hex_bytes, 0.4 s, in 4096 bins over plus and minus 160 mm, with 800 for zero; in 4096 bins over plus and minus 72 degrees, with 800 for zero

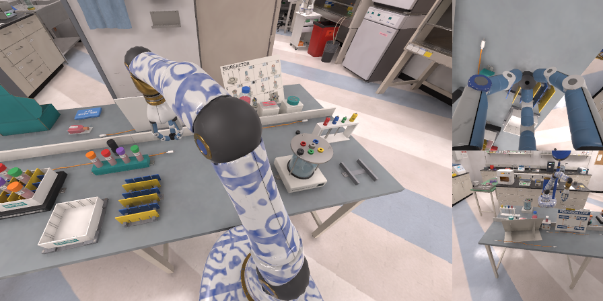R -190 427 459, 5 100 6, 12 6 -99, 19, tips 0 -17 146, 15 9 146, -15 8 146. Base. Head -12 48. Camera 690, 0 74 67, 100 0 0

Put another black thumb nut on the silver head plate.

800800800800800800F9A8008008008008008008008008007C53D27FE800800
